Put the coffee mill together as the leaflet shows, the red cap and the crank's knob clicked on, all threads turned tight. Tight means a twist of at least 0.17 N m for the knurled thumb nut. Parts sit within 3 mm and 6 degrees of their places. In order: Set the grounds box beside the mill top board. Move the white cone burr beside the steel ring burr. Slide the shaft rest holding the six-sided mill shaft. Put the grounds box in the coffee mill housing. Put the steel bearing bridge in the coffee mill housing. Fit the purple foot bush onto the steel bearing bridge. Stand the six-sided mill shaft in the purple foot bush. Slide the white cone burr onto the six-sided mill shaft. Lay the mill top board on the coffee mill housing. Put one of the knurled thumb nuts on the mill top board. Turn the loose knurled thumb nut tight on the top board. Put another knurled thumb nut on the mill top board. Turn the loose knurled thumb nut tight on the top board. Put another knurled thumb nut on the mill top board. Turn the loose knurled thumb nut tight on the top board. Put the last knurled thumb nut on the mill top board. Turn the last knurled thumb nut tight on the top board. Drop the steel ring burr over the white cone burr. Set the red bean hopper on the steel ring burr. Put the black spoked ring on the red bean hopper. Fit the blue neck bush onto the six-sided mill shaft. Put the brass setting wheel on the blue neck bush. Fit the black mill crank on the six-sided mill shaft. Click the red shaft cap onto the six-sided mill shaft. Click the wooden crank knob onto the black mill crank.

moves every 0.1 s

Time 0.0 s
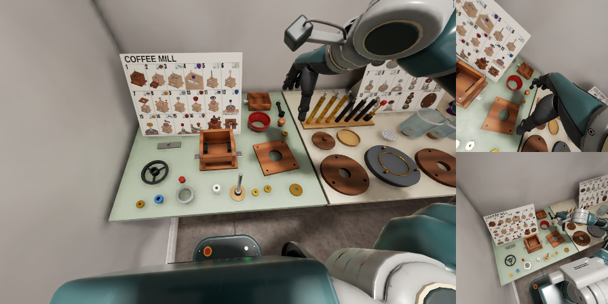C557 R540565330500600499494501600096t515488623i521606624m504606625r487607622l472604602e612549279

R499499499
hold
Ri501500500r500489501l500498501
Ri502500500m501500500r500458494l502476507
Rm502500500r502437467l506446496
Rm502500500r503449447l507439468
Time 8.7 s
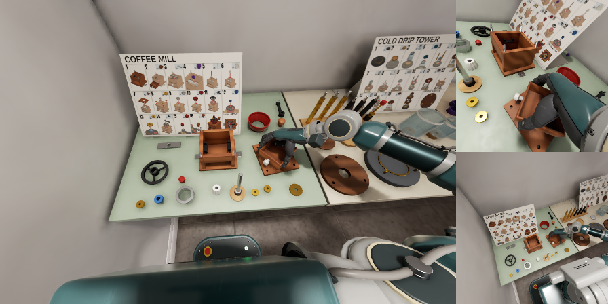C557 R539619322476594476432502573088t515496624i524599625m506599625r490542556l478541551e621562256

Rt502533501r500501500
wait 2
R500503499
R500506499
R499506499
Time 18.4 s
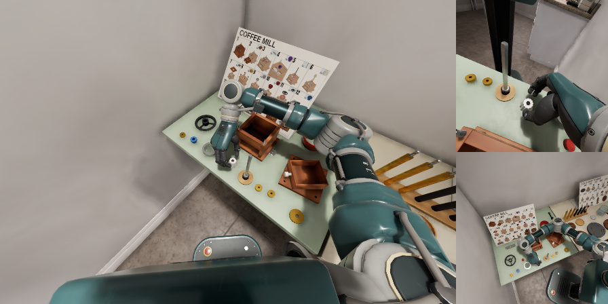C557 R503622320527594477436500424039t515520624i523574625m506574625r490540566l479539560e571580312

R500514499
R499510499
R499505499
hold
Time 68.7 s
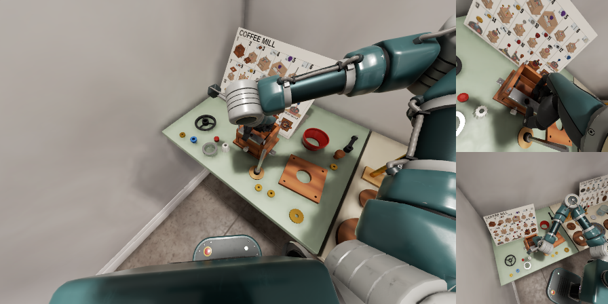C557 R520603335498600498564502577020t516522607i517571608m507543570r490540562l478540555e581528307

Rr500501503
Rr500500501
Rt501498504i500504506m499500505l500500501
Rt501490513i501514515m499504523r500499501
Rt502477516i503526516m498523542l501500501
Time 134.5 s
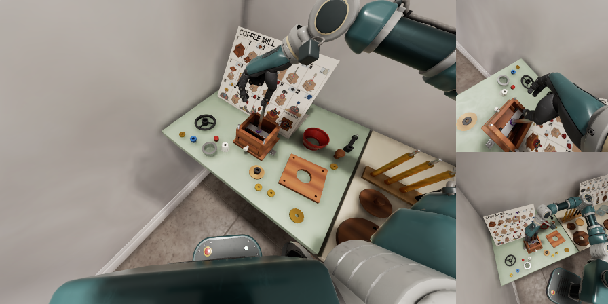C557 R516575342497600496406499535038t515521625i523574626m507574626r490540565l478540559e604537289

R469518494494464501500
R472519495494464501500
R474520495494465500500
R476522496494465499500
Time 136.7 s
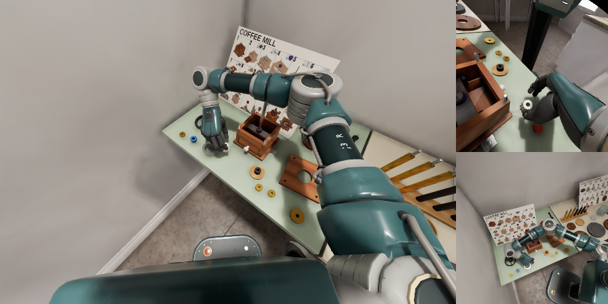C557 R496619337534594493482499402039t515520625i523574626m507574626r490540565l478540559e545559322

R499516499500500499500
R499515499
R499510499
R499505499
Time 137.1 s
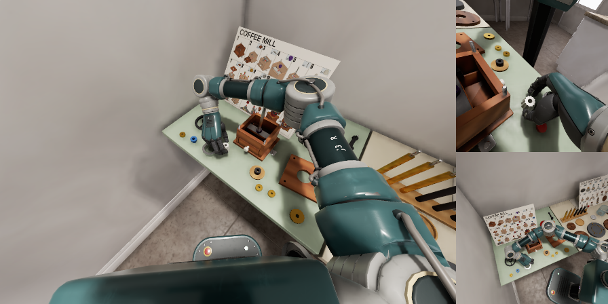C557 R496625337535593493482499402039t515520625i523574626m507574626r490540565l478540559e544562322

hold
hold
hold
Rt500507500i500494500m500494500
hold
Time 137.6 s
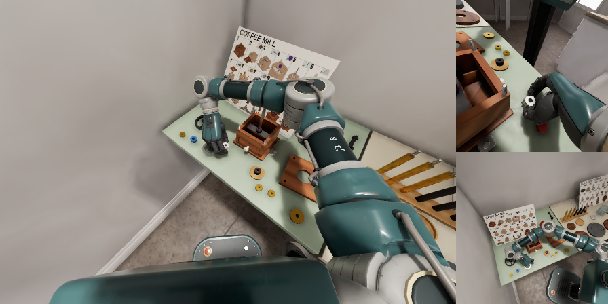C557 R496625337535594493482499402037t515521625i523573626m507573626r490540565l478540559e544562322

Rt500507500i500494500m500494500
Rt500506500i500494500m500494500
Rt500501500i500494500m500499500
Rt500503499i500498499m500498499
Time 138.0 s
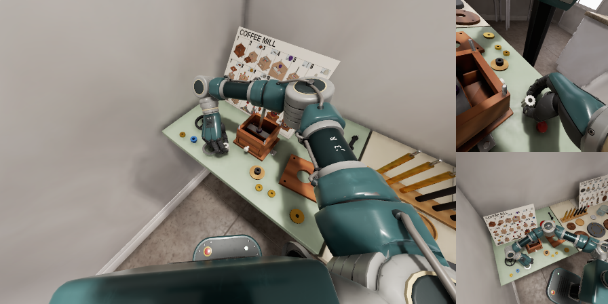C557 R496625337535594493482499402026t515525625i524566626m507568626r490540565l478540559e544562322

Rt500509498i500498499m500496498r500501500
Rt501514496i499496498m499494497r500500497l501500498
Rt501512497m499495498
Rr500500497l501501497
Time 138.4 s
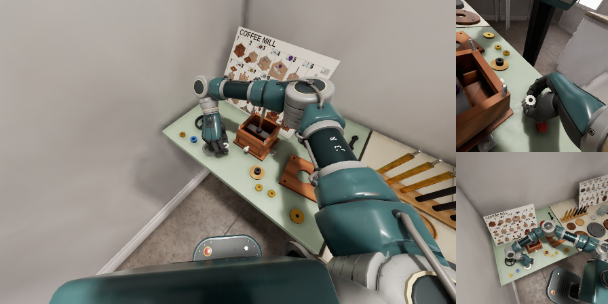C557 R496625337535594493482499402024t515527625i523566625m506567625r490540563l479540557e544562322

Rr500500497
Rr500500497l500500498
Rt500510497r500500497l500500498
R499492499501503500500
R499478499501508500500t500510498r500501497l500501498
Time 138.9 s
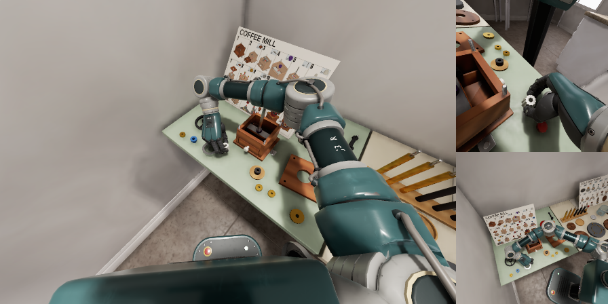C557 R496625337535594493481500402024t515528624i523566625m506567625r490540559l479540554e544562322

R500464500500516500500
R500455500500525500500e522479499
R501453501500532500500t501511497r500501499l500501498e528477496
R503454503500534500500t501513497i500494499m500494498e532478494
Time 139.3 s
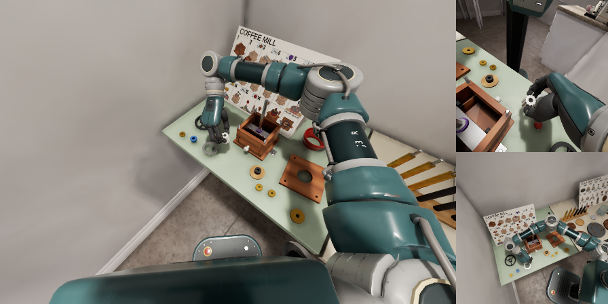C557 R496607338531594483451500413024t515527625i523566625m506567625r490541557l478541553e553553321

R507458506500534500500t501514496m500493498r499501499
R509462507500534500500r499501499
R512464508500534500500i499494498r499501499
R514466508499533500500r500502499e537484484
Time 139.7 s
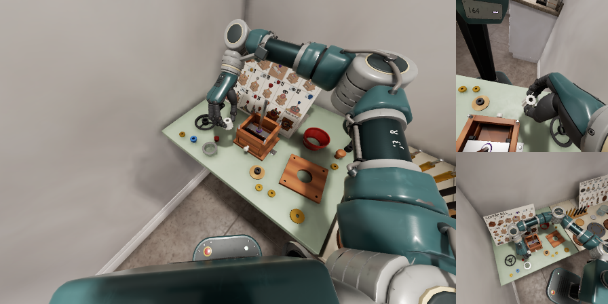C557 R499591340519594471416501446023t515528624i524566625m506568626r490542556l478542551e568546317

R517467508500533500500
R519468508500534500500
R523469507500534500500
R528471507500534500500e539487472
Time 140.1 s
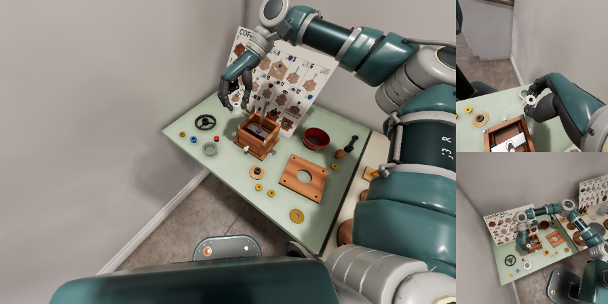C557 R507579344504594465400500491023t515528624i524566625m506568626r490543556l478542551e584541308

R533475506500533499500e540489467
R540479504500533499500e541492462
R541487502500530500500e537499463
R537494500500523500500e530502467
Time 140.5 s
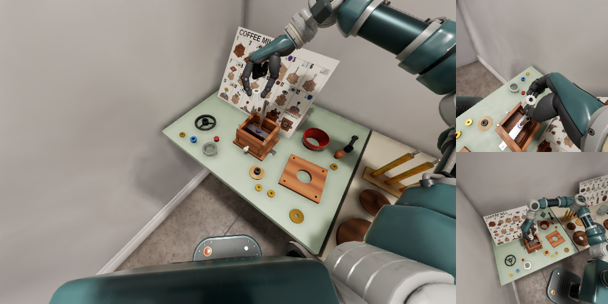C557 R521570346488594467407501536023t515528624i524566625m506568626r490543556l478542551e601537293

R524501499500515500500e519504478
R510503499t501510498m501493498e509503489
R501505499t500508498i499496499m501494498
hold
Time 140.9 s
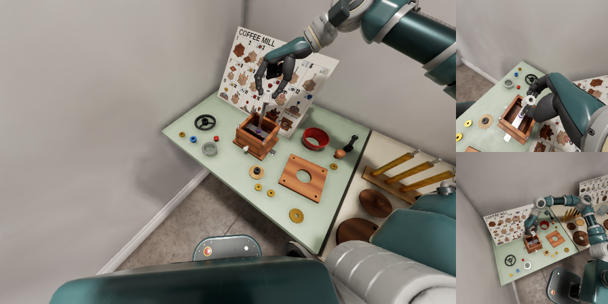C557 R528571346483593469413501549024t515528625i524566625m507567626r490543556l478542551e606538287

hold
Rt501510497m500495498
hold
hold
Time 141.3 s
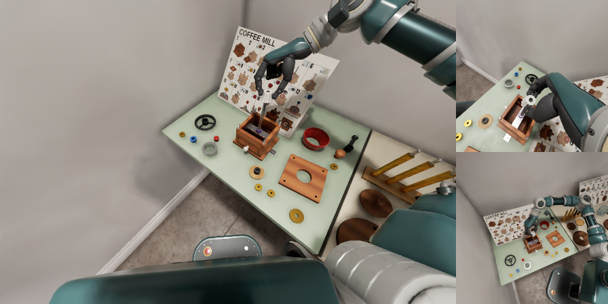C557 R528571346484593469412501548024t515528624i524566625m507567625r490543556l478542551e606538287

R500500498502501498500
R500500498504501497500
R500500498504500498500
R500501499
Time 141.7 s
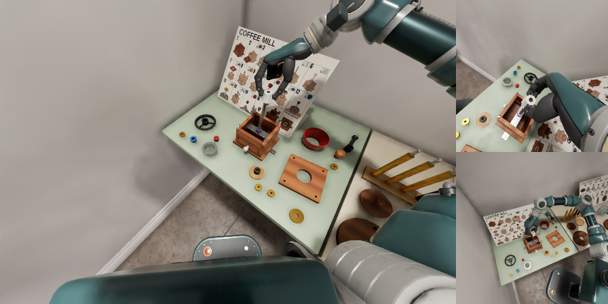C557 R528572346486595472413501549024t515528624i524566625m507567625r490543556l478542551e606538286

R499502499
R499503499
R499503499
R499503499
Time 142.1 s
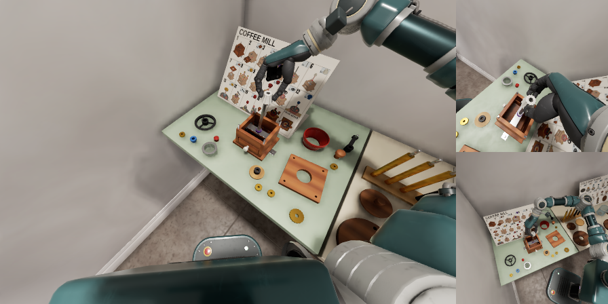C557 R528573346486595473413501549024t515528624i524566625m507567625r490543556l478542551e607539286

R499504499
R499505499t501512497i499495499m500494498
Rt501513497i499494499m500493498
Rt501514497
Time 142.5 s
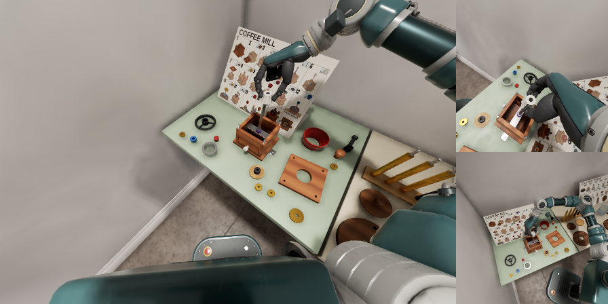C557 R528573346485595473413500549024t516527624i524565625m507567625r490543556l478542551e607539287

hold
Rm499493498
Ri498494498
R500505498500494499500
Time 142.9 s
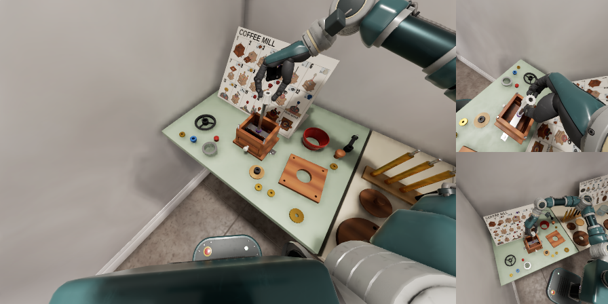C557 R528573347485595473413500549024t516528624i524565625m507567625r490543556l478542551e607539287

R499505499500484499500
R498505499499476499500
R497505500499473499500e482501522
R499504499499486499500t498513496e491499510
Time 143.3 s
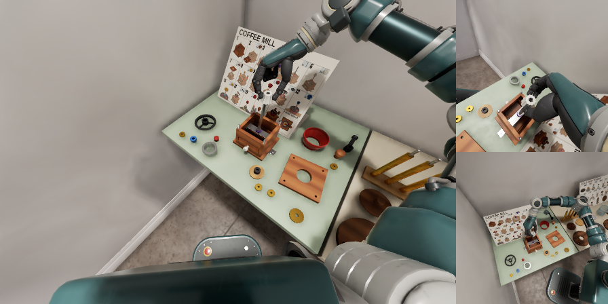C557 R528573347493595470403500523024t517527624i523565625m506567625r490543556l478542551e601539293

R500504498500510499500e508499490
R502504496500529499500e520501476
R503504496500536500500e523501470
R501504497499537500500e520499471
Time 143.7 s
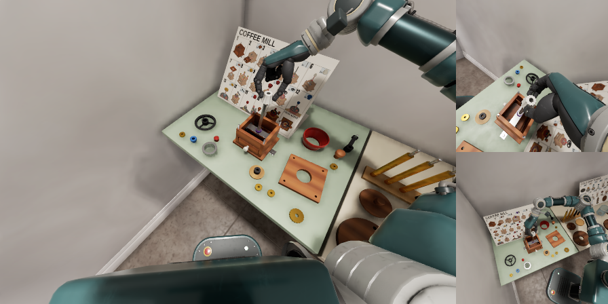C557 R528573346486595473413501549024t515527624i523565625m506567625r490543556l478542551e607539286

R500505497499538500500
hold
R499504498500498499500
R498504500500479499500
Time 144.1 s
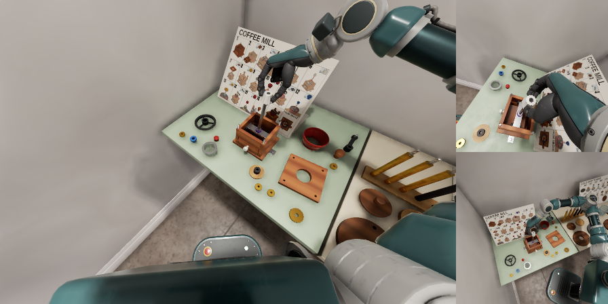C557 R528573346478595478430501572024t515527624i523565625m506567625r490543556l478542551e610538281

R498504501499473499500
R499504500499478500500
R499504498500488500500
hold
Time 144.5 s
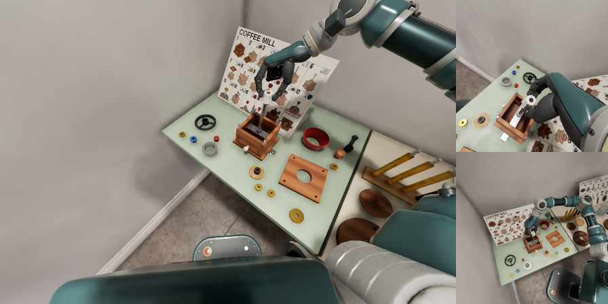C557 R528573346485595473413500549024t515527624i523565625m506567625r490543556l478542551e607539286

hold
hold
R499501499499500499500
R499498499
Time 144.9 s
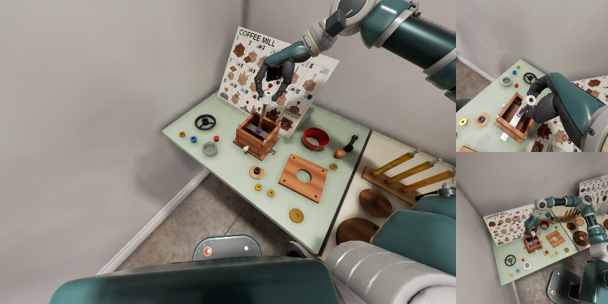C557 R528573346485595473413500549024t515527624i523565625m506567625r490543556l478542551e607539286

R499495499
R499493499t500512497i500496499m500494498e499495500
Rt500509498m500495498
hold
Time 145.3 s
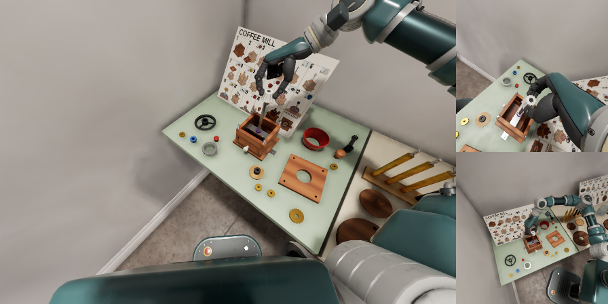C557 R528572346486595472413501549024t514527624i523565625m506567625r490543556l478542551e606538286

hold
Rt500510498
hold
hold
R498500499
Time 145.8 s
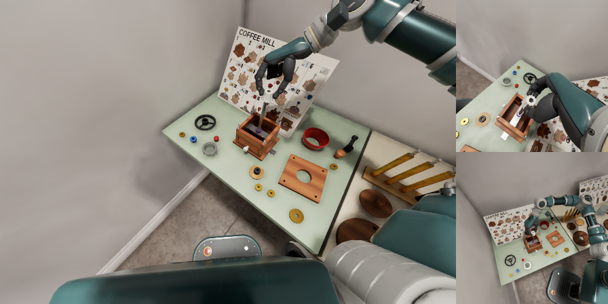C557 R528571346486595472413501549024t514527624i524565625m506567625r490543556l478542551e606538286

R497501499
R497502499499500500500
R498502498
R499503499
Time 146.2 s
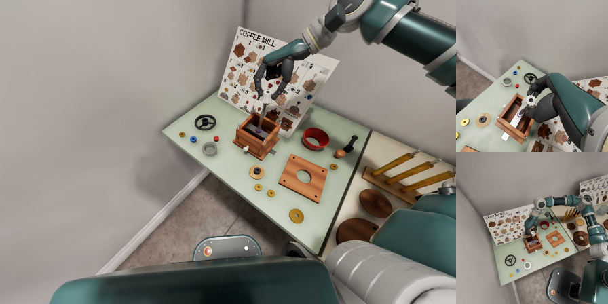C557 R528572346486595472413502549024t514527624i524565625m506567625r490543556l478542551e606538287

R500503499
R500503499
R499503499
R499503499t502510498
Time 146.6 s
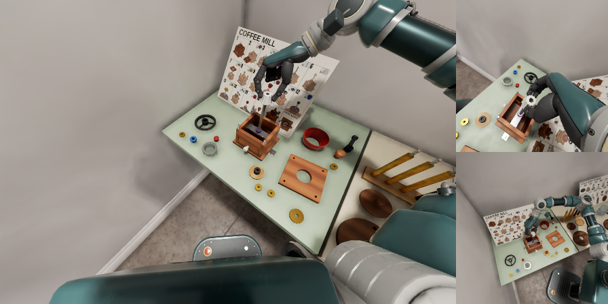C557 R528574346486595472413501549024t514527624i524565625m506567625r490543556l478542551e606538287

R499503499
hold
R499500498
hold
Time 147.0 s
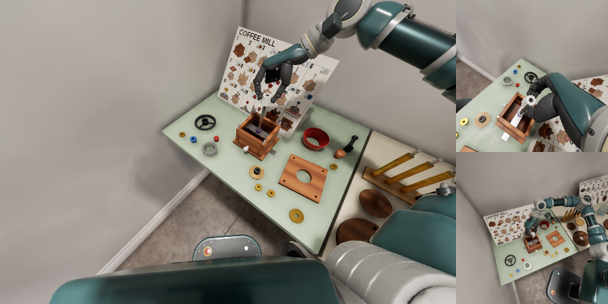C557 R528575346486595472413501549024t515527624i524565625m506567625r490543556l478542551e606539287

hold
R499514499
R500528499
R500536498
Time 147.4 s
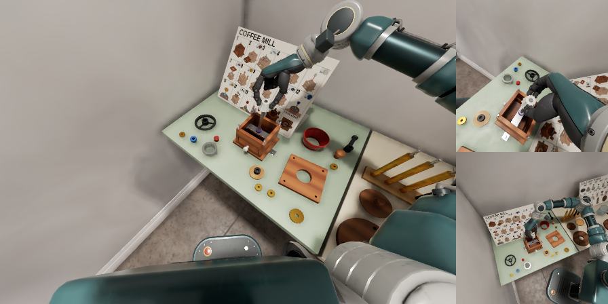C557 R528582346486595471413502549024t515527624i524565625m506567625r490543556l478542551e607541286

R500535498e503510498
R499536498e502509499
R499535499
R499535499
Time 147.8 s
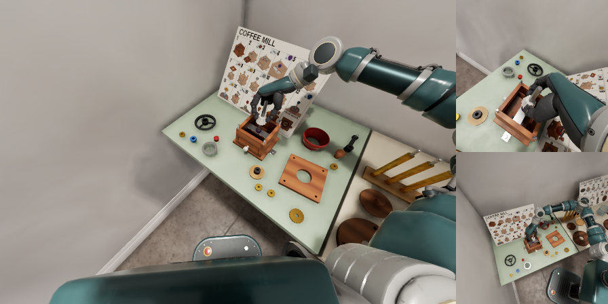C557 R528597346486595471413502549024t515527624i524565625m506567625r490543556l478542551e608545286

R500533499
R500523499
R499511499
hold
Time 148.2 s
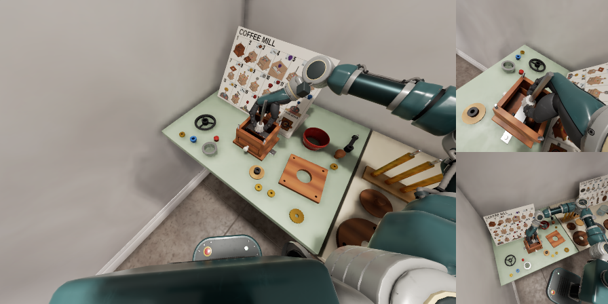C557 R528605346486595472413501549024t515527624i524565625m506567625r490543556l478542551e608549287

hold
Rt500511497
Ri499496499
Rt500508498m500496499
Rt500503500i500499500m500498500
R500499499t500499500i500501500m500501500
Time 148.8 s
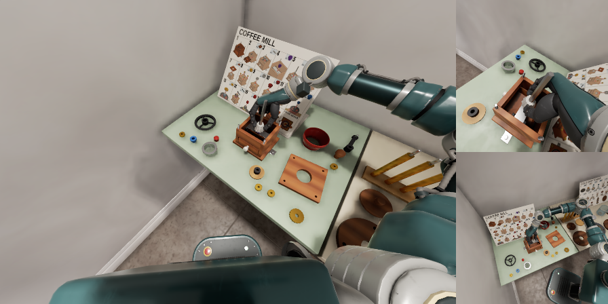C557 R528605346486595472413501549025t515527624i524566625m506568625r490543556l478542551e608549287

Rt500499500
R499497499t500498500i500502500m500502500
R499493499t500497500i500502500m500503500
R499486499i500503500
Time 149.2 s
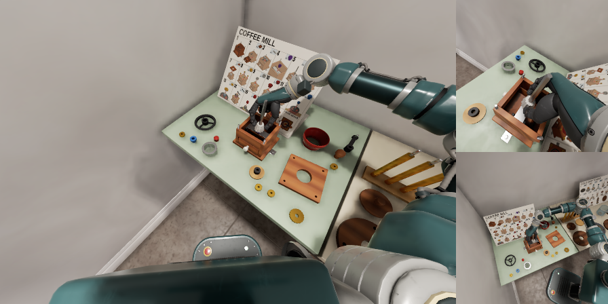C557 R528603346486595472413502549030t515524625i524568625m506571625r490543556l478542551e608549287

R499473499t500497500i500502500m500501500r500498504l501498502e501488497
R499462499l500499503
R499455499t500499500i500501500r500498507l501498505
R499455499r500500504l500499504
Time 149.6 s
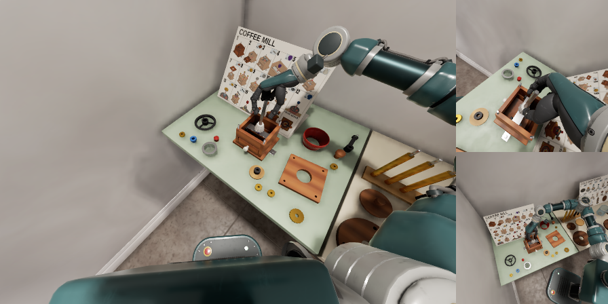C557 R528588346486595472413501549033t515522625i524570625m506571625r490541561l478540555e608544286

R499457499r500500504
R498462499r500500502l500500502
R498474499r500500502
R499487499r500500502l500500502
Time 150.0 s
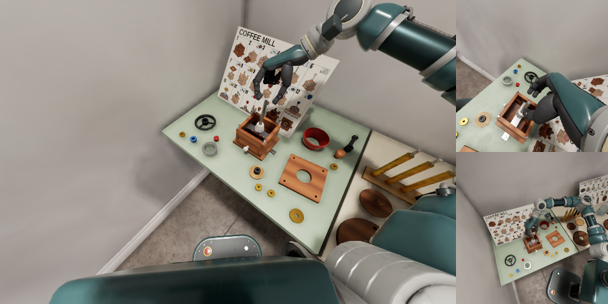C557 R528575346486595472413501549034t515522625i524571625m506571625r490541564l478540558e607540286

hold
Rr500499501l501500501
R499499499r500499501
Rl501499501
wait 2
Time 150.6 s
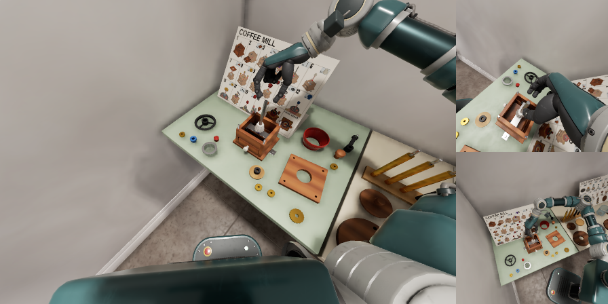C557 R528574346486595472413501549034t515522625i524571625m506571625r490540566l479539560e606539286

R500501501503505499500e503497495
R501502504505510498500
R502503505507514497500
R502504506508516496500
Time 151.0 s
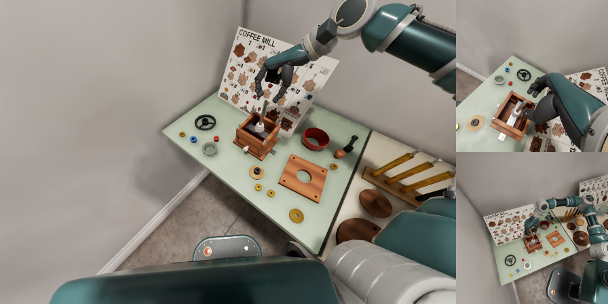C557 R529576348485597481421500561034t515522625i524571625m506571625r490540566l479539560e608538284

R502504506508516496500
R501503505506513497500
R500502502503507498500
hold
